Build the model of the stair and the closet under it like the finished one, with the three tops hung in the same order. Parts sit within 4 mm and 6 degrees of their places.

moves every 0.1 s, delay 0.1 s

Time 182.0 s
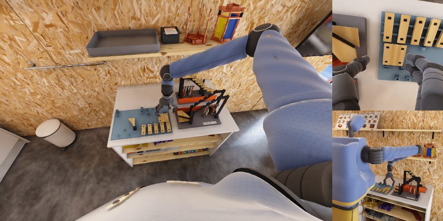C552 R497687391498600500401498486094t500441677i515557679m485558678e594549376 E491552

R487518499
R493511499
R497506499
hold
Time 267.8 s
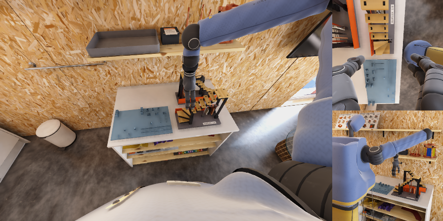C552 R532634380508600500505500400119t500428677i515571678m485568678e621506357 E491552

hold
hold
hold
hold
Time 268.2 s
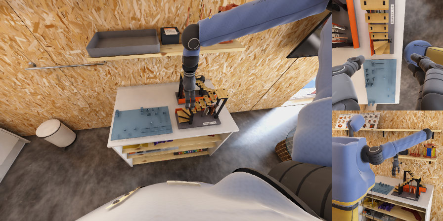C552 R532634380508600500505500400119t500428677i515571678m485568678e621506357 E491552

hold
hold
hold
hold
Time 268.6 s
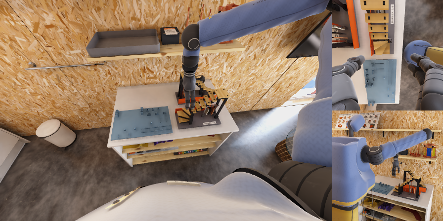C552 R532634380508600500505500400119t500428677i515571678m485568678e620506357 E491552

done
